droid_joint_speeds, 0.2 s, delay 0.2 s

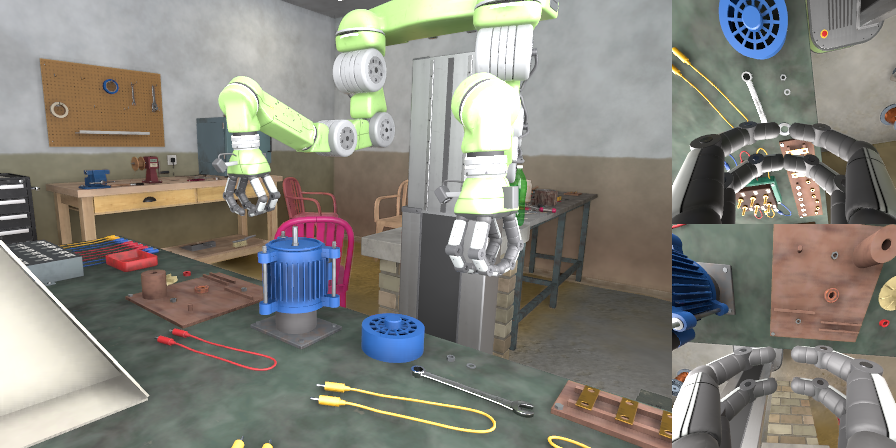R joints 0 -23 92 42 111 158 -165, 462 -201 194, -9 0 -100, 11 -99 -1, 14, tips 18 -15 131, 18 15 131, -18 15 130, -18 -15 131. L joints 18 -26 79 60 51 -143 24, 446 334 161, 2 9 -100, -97 22 0, 8, tips 18 12 131, 18 -12 131, -18 -6 130, -18 6 130. Torso joints 803. Base. Camera 1076 573 356, -75 -64 -18, -65 76 1

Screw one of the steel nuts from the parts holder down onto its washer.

[0.17, 0.02, -0.54, 0.12, 0.68, -0.81, 0.81, 0.88, 0.000, 0.000, 0.000, 0.000, 0.000, 0.000, 0.000, 0.000, 0.000, 0.000, 0.000, 0.000, -0.54, 0.27, 0.22, -0.40, 0.12, -0.18, 0.18, 1.00, 0.000, 0.000, 0.000, 0.000, 0.000, 0.000, 0.000, 0.000, 0.000, 0.000, 0.000, 0.000, -0.008, 0.000, 0.000, 0.00]
